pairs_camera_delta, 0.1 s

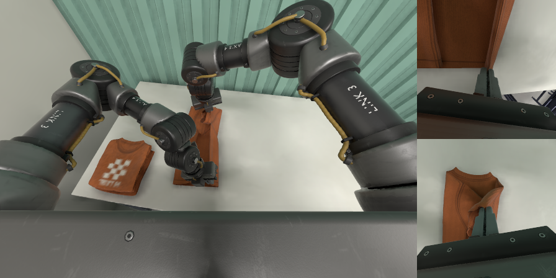R 6 -137 683, 13 19 97, 96 -25 -9, 2. L 6 158 573, 37 53 77, 93 -13 -36, 3. Base. Head 0 58. Camera 621, 0 -53 -85

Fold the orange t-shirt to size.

R: position x=-21 y=+9 z=+16 rotation rx=+3.1 ry=-0.2 rz=-5.9 grip=+2 | L: position x=-11 y=+3 z=+6 rotation rx=-0.5 ry=+4.6 rz=-3.0 grip=+2 | base forward=+0 left=+0 turn_left=+0.0
